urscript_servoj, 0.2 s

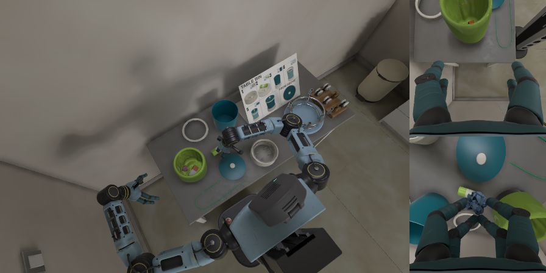R joints 71 28 -70 112 69 -100 -37, 434 -39 202, 16 7 -98, -41 91 0, 27, tips 19 -21 130, 19 22 131, -19 6 132, -19 -6 132. L joints 79 81 -71 88 118 -95 9, 443 391 266, 0 -50 -87, -100 0 0, 112, tips 19 66 131, 19 -66 131, -19 -66 131, -19 66 131. Torso joints 669. Base. Camera 91 176 1313, 38 -14 -91, -52 -85 -9
servoj([1.2362, 0.4843, -1.2226, 1.9510, 1.2096, -1.7415, -0.6375]) # right
rq_move(193) # right
set_thumb([0.019, -0.021, 0.130]) # right
set_index([0.019, 0.022, 0.131]) # right
set_middle([-0.019, 0.006, 0.132]) # right
set_ring([-0.019, -0.006, 0.132]) # right
servoj([1.3861, 1.4185, -1.2350, 1.5286, 2.0566, -1.6509, 0.1656]) # left
rq_move(0) # left
set_thumb([0.019, 0.066, 0.131]) # left
set_index([0.019, -0.066, 0.131]) # left
set_middle([-0.019, -0.066, 0.131]) # left
set_ring([-0.019, 0.066, 0.131]) # left
set_torso([0.669])
set_base([0.000, 0.000, 0.0000])

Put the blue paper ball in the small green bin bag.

servoj([1.2830, 0.2798, -1.2515, 1.8012, 1.1617, -1.7265, -0.6206]) # right
rq_move(226) # right
set_thumb([0.019, -0.017, 0.129]) # right
set_index([0.019, 0.015, 0.128]) # right
set_middle([-0.019, -0.004, 0.127]) # right
set_ring([-0.019, 0.004, 0.127]) # right
servoj([1.3859, 1.4190, -1.2350, 1.5289, 2.0581, -1.6506, 0.1654]) # left
set_base([0.000, 0.000, 0.0003])
